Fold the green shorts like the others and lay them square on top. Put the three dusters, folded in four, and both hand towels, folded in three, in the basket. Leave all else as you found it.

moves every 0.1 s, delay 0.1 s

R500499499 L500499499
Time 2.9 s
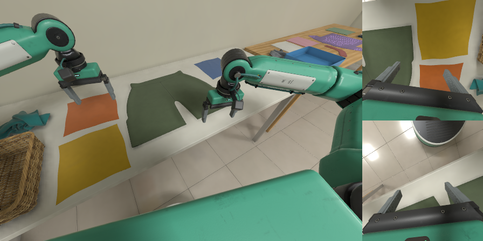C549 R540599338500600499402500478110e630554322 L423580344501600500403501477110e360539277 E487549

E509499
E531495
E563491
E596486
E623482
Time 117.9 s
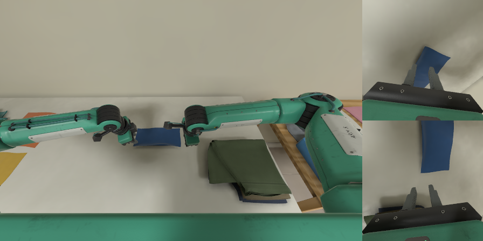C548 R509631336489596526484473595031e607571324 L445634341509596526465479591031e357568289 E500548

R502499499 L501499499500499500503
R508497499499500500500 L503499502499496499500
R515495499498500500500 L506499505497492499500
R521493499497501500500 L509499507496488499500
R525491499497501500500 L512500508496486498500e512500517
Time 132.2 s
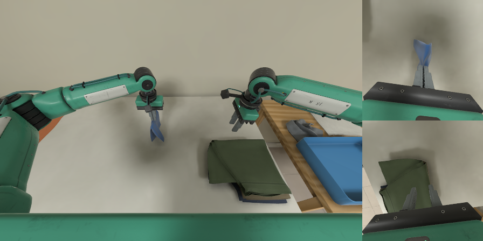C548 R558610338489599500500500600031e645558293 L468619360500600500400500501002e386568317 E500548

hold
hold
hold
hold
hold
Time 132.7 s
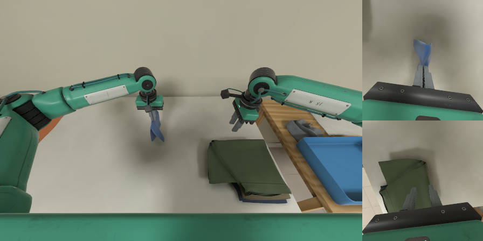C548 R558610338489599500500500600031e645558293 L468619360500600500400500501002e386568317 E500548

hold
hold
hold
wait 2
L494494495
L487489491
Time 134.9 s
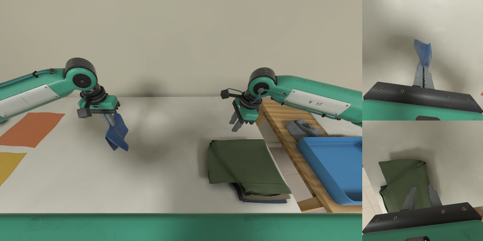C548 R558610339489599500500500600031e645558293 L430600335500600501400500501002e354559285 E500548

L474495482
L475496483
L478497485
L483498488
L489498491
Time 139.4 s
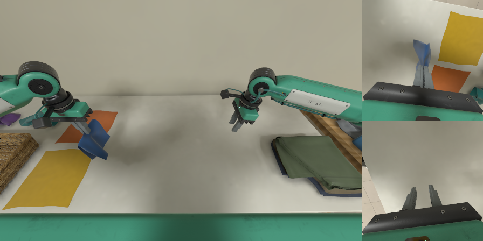C548 R558610339489599500500500600031e649558294 L413597324500600500400500501002e348557264 E500548

B496573500
B496573500
B496573499
B496573499
B495573500
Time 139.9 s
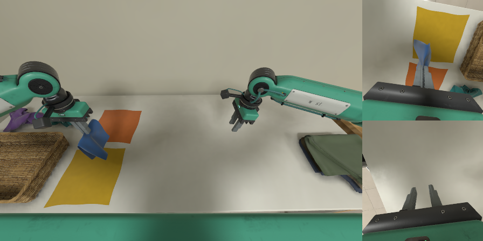C548 R558610339489599500500500600031e650558294 L413597324500600500400500501002e348557264 E500548

B495571500
B496570500
B497568500
B496566499
B496563499
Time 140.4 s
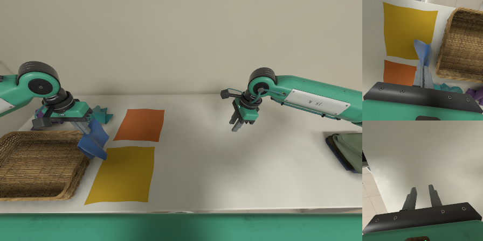C548 R558610339489599500500500600031e649558294 L413597324500600500400500501002e348557264 E500548

B497561500
B497558500
B497555500
B497551500
B497547500
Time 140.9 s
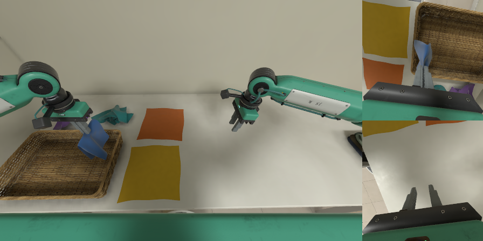C548 R558610339489599500500500600031e649558294 L413597324500600500400500501002e348557264 E500548

B497543500
B498539499
B498535499
B498530500
B498525500
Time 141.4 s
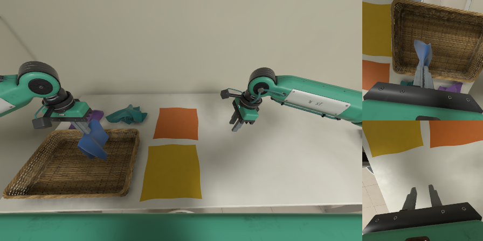C548 R558610339489599500500500600031e648558294 L413597324500600500400500501002e347557264 E500548

B499521500
B499516500
B499510500
B500505500
hold
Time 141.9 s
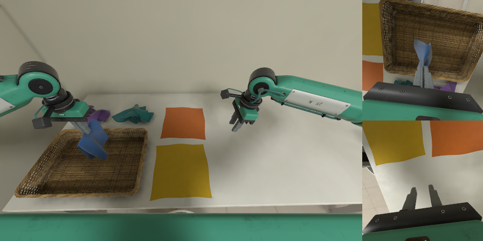C548 R559610339489599500500500600031e646558294 L413597324500600500400500501002e345557264 E500548

hold
hold
hold
hold
hold
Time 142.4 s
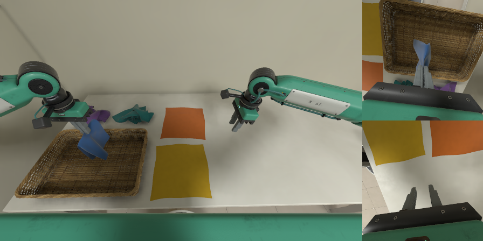C548 R558610339489599500500500600031e645558294 L413597324500600500400500501002e344557264 E500548

hold
hold
hold
E508502
E531506
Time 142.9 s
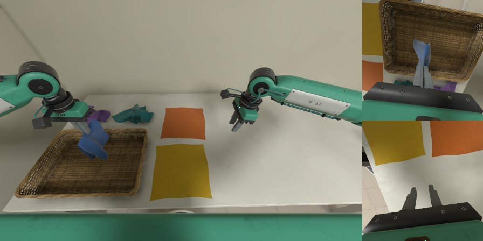C548 R558610339489599500500500600031e646558293 L413597324500600500400500501002e344557264 E500548

E559511
E578514
E576514
E553509
hold
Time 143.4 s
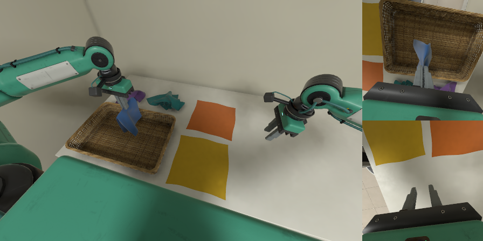C552 R590609316490599503532500595031e658557246 L448596349500600500405500532002e363556313 E519551

hold
hold
hold
hold
hold
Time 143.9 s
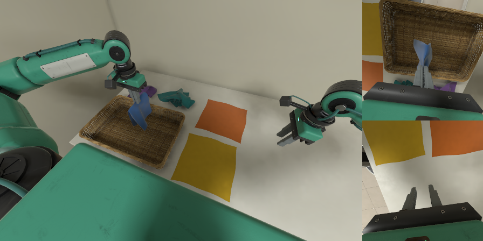C552 R595609311490599504538500593031e659557236 L455596352500600500408500538002e369556322 E522552

hold
hold
hold
L497499501500504500500
L494499503500509500500
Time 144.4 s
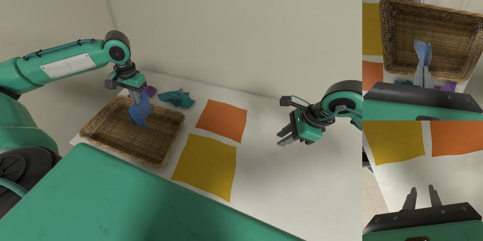C552 R595609311490599504538500593031e659557236 L455596352500600500408500539002e369556322 E522552

L492499504500514500500
L490499505500516500500
L490499506500517500500
L490500506500518500500
L490500506501518500500
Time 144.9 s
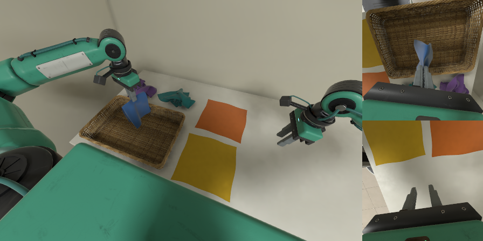C552 R595609311490599504538500593031e659557236 L450596355500600500423500563002e367556319 E522552

L490499506501517500500
L490499506500517500500
L490500505500517500500
L490500505500517500500
L490499505500517500500
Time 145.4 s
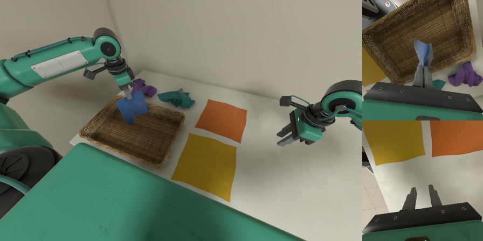C552 R595609311490599504538500593031e659557236 L444596359500600500448500585002e364556316 E522552

L490499505500517501500
L490499506501517501500
L491500506501517500500
L491500505500517500500
L491500504500518500500
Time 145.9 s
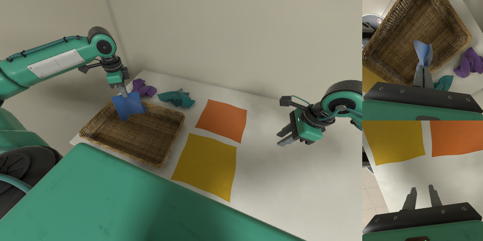C552 R595609311490599504538500593031e659557236 L439597363500600500478500598002e362556313 E522552

L491500505500518500500
L491500505500517500500
L491499505500517500500
L491499504500517500500
L491500504500517500500
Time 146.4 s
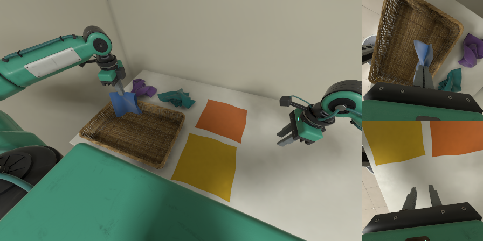C552 R595609311490599504538500593031e659557236 L434597366500600500512500599002e361556311 E522552

L492500505501517500500
L492500505501517500500
L491500504500517500500
L491500504500517500500
L492501504500518500500
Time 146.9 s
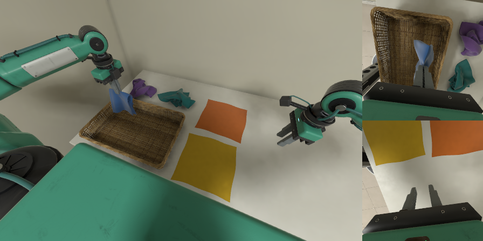C552 R595609311490599504538500593031e659557236 L429598369500600500544500590002e360556309 E522552

L492501505500518500500
L492501505501517500500
L493501504501517500500
L493502503500517500500
L492502504500517500500
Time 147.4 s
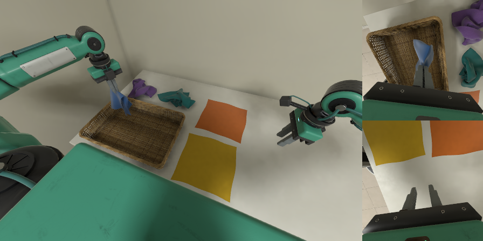C552 R595609311490599504538500593031e659557236 L424599372500600500571500570002e359556308 E522552

L492503504500517500500
L492503504500517500500
L492503504501517500500
L492502503501518500500
L493503503500518500500
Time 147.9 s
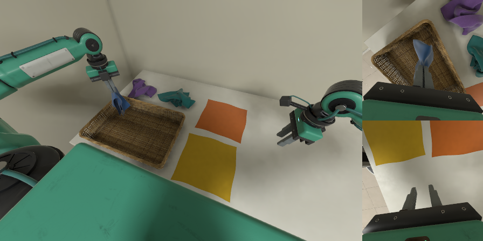C552 R595609311490599504538500593031e659557236 L420601375500600500590500543002e358556306 E522552

L493504504500517500500
L493504504500517500500
L493503503500517500500
L493503503501517500500
L493504504501517500500
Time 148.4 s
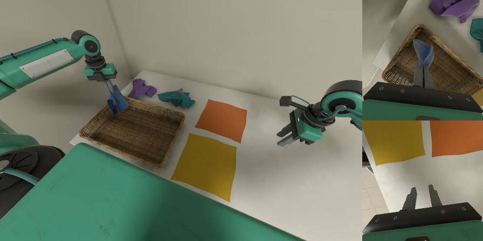C552 R595609311490599504538500593031e659557236 L416603377500600500599500511002e358556306 E522552

L493505503500517500500
L493505503500517500500
L494504503500516500500
L495502502500514500500
L496502501501511500500
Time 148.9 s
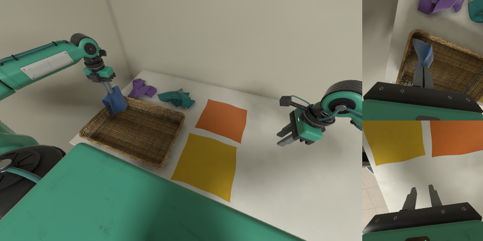C552 R595609311490599504538500593031e659557236 L412606380500600499598500479002e358556305 E522552

L497501500501508500500
L499500500
hold
hold
hold
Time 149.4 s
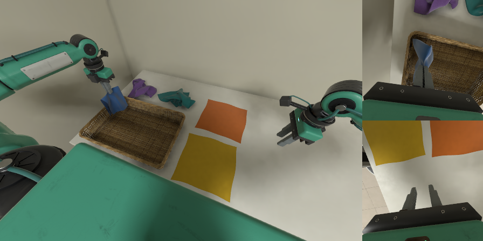C552 R595609311490599504538500593031e659557236 L411607381500600500595500470002e357556305 E522552

hold
hold
L501499498
hold
L501499498
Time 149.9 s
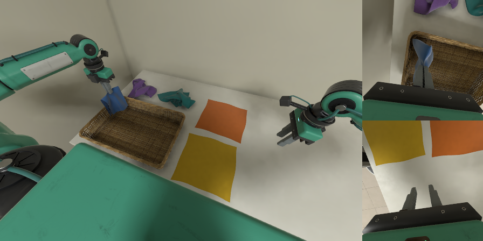C552 R595609311490599504538500593031e659557236 L411607380500600500595500470002e357556305 E522552

hold
hold
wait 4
L498504500500501500500
L496510501500502500500
L495515500500502500500
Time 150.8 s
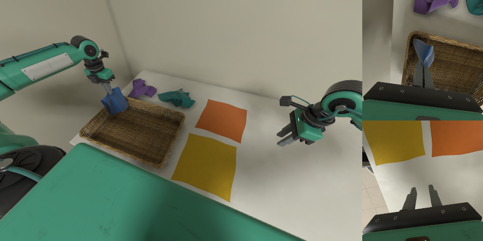C552 R595609311490599504538500593031e659557236 L410609381500600500595500469002e357556305 E522552

L496518500500502500500
L497520500
L500520499501501501500
L504519497502501503500
L507519496502501505500
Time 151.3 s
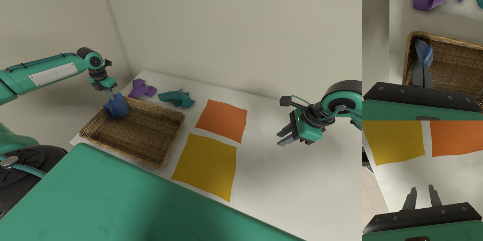C552 R595609311490599504538500593031e659557236 L409620381499600500594501467002e357557304 E522552

L509517495503500506500
L511516494503500507500
L513515494503500508500
L514515493503500508500
L515514493503500508500
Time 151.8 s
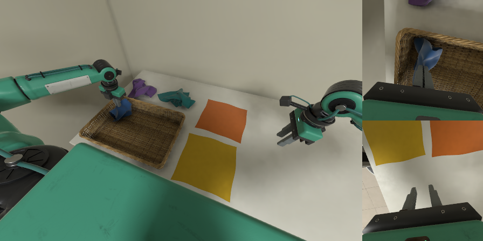C552 R595609311490599504538500593031e659557236 L415630379486599505593515467002e360560309 E522552

L515513493504500508500
L516513492504501508500
L516513492503500508500
L515513493503500508500
L515514493503500508500
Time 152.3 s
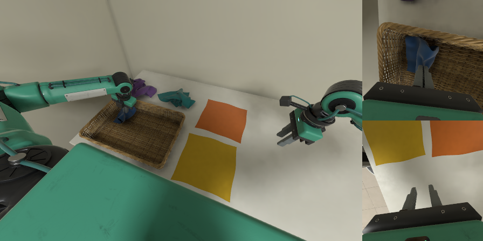C552 R595609311490599504538500593031e659557236 L423638375471595511590531468002e365565316 E522552

L515514492503500508500
L515513493504500508500
L514512494504500507500e517510517
L512511494502500506500e516510515
L509507495502500505500e513510511
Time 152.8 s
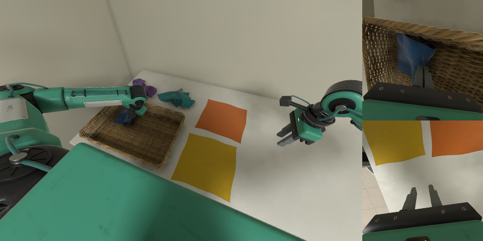C552 R595609311490599504538500593031e659557236 L431646372457589517584546471002e373572324 E522552

L506505496502500504500
L504502497
hold
hold
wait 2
L499499500
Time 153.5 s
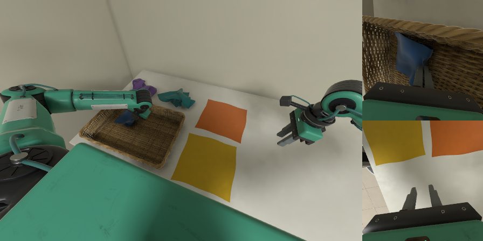C552 R595608311490599504538500593031e659557236 L434648371454587519582550472002e377575328 E522552

hold
L499499500
hold
hold
hold
L501499498500500500518
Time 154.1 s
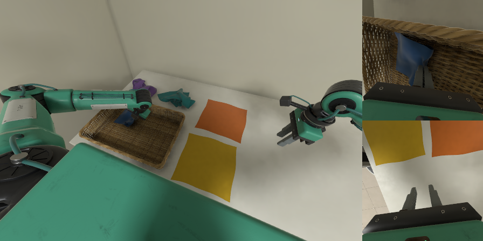C552 R595608311490599504538500593031e659557236 L433648371454587519582550472002e376575327 E522552

L504499497500500500523
L511496495
L517493492
L517489492500499499500
L513485494500497497504
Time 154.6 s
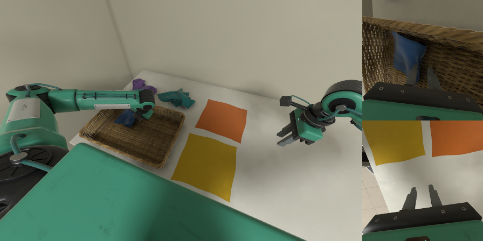C552 R595608311490599504538500593031e659557236 L439646369454587518582550472025e379576329 E522552

L509481495501493494500
L507478496501490491500
L506476497502488490500
L506476497502487489503
L507478496501487490500
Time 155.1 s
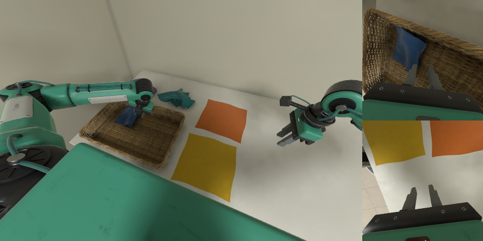C552 R595608311490599504538500593031e659557236 L443635367464592514592538488032e377574329 E522552

L507479497501487491500
L507480497501488492500
L507482497501488493500
L508483497501488494500
L509483497501488494500
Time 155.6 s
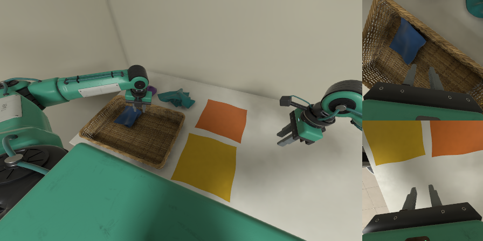C552 R595608311490599504538500593031e659557236 L447624366477597509597522511032e374570327 E522552

L509484498501488495500
L509485498500488495500
L509487498500488495500
L508488499500490496500
L506491499500492497500
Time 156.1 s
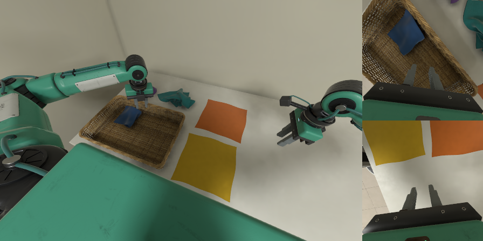C552 R595609311490599504538500593031e659557236 L452617365485599506594512533032e375569328 E522552

L504494499500494498500
L502496499
hold
hold
hold
R496500497 L508499492500497499500e506500505
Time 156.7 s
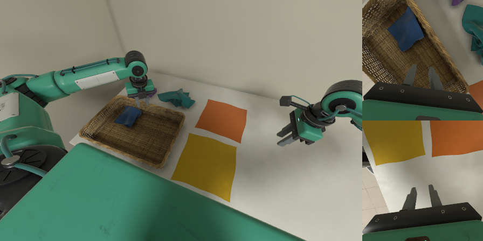C552 R595608311490599504538500593031e659557236 L454614365487599505591510540032e376569328 E522552

R492501496 L518498485501494499500e511501510
R489502494501500501500 L526497480501492498500
R487504493 L530497477500491498500
R486505493500499501500 L532498475500490498500
R485506493500499501500 L531498476501490498500
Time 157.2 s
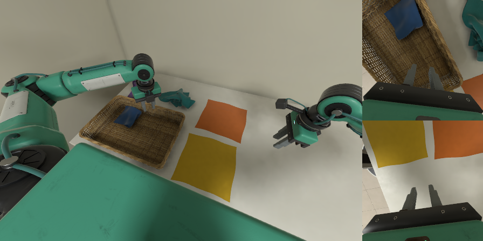C552 R590610309489599505538500593031e659558237 L464614358489599504586508550032e382571333 E522552

R484508493 L529498476500490498500
R484509493501500501500 L529498476500490497500
R484509494 L528499477500490497500e524503515
R484510494500500501500 L527499477500490498500e523495516
R484511494500500501500 L526499478500491498500e524496515
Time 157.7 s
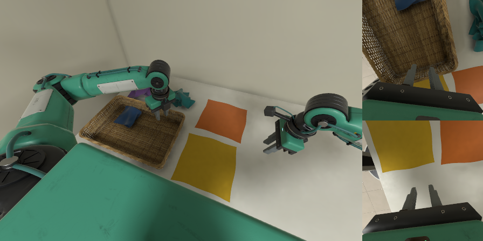C552 R582614306488599505537500593031e657560240 L481613345492600503575504566032e394575342 E522552

R484511493 L525499478499491498500
R483511494501500501500 L524499478499490497500e525503511
R482512494 L523499478499490497500e524495511
R482514494 L523502478499490498500e525496511
R481515494500500501500 L523507477499490498500
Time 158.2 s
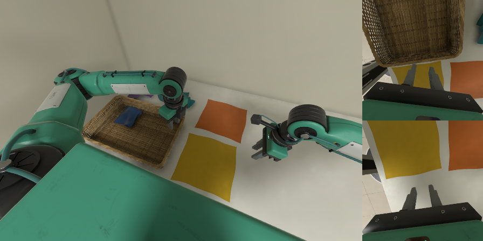C552 R573621303486599506537500593031e655564245 L495614333496600501562501579032e408573349 E522552

R479517494 L523515477499489497500
R479518494501500501500 L522522477499489497500
R480520494501500501500 L519527479499490498500
R483521495 L515529482499492498500
R487522497 L510530488500494498500
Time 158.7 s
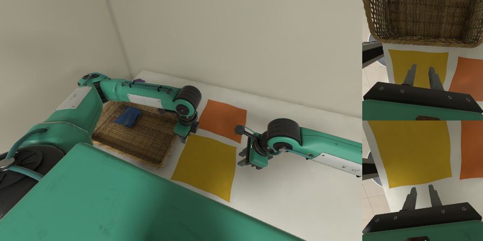C552 R562632300485599506537500593031e651572252 L508624322500600499544501590032e422581352 E522552

R490523498 L506531493500496498500
R493521499e496511504 L503530495499497498500
R495519499e497508503 L502528496
R497515500 L500523498500499499500
R499511499 L500516499
